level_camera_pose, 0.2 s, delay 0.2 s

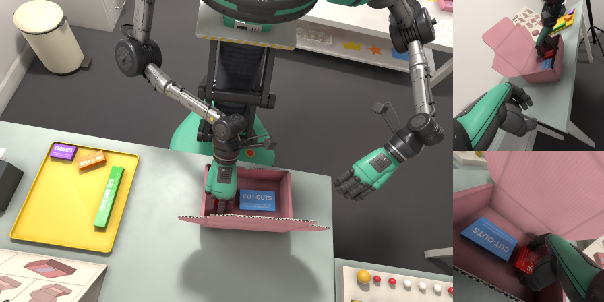R 71 744 214, -1 100 0, -6 0 -100, 50, tips 15 20 124, 24 84 125, 6 85 125, -10 43 56, -22 42 51. L 388 673 240, -11 99 -9, 80 14 59, 26, tips 15 -26 125, 21 -68 125, 4 -67 126, -12 -67 121, -27 -70 109. Base. Camera 1524, 9 90 42, 99 -10 0
R518686303499600500494500400050t500500500i500500500m500500500r500500500l500500500 L597668310489599491580514559026t500500500i500500500m500500500r500500500l500500500 B500500500

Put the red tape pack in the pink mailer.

R517687304499600500494500400067t500486500i500509500m500510500r500499501l500499502 Lt500499500m500499500l500499500
